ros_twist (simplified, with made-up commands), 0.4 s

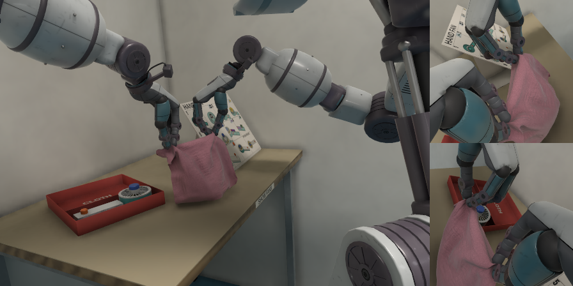R 495 194 193, 1 1 -100, 29 96 1, 0, tips 23 50 152, 30 69 154, 6 67 154. L 421 330 190, 1 0 -100, -86 50 -1, 0, tips 22 -50 152, 30 -69 154, 6 -68 153. Base. Camera -432 378 358, 96 -20 -21, -22 -97 -8

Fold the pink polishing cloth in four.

right_twist: {linear: {x: -0.045, y: -0.138, z: 0.135}, angular: {x: -0.01, y: 0.01, z: -0.80}}
right_gripper: {position: 0.000}
right_thumb: {thumb_x: 0.000, thumb_y: 0.000, thumb_z: 0.000}
right_index: {index_x: 0.000, index_y: 0.000, index_z: 0.000}
right_middle: {middle_x: 0.000, middle_y: 0.000, middle_z: 0.000}
left_twist: {linear: {x: 0.094, y: -0.090, z: 0.136}, angular: {x: 0.00, y: 0.00, z: -0.78}}
left_gripper: {position: 0.000}
left_thumb: {thumb_x: 0.000, thumb_y: 0.000, thumb_z: 0.000}
left_index: {index_x: 0.000, index_y: 0.000, index_z: 0.000}
left_middle: {middle_x: 0.000, middle_y: 0.000, middle_z: 0.000}
cmd_vel: {linear: {x: 0.000, y: 0.000}, angular: {z: 0.000}}
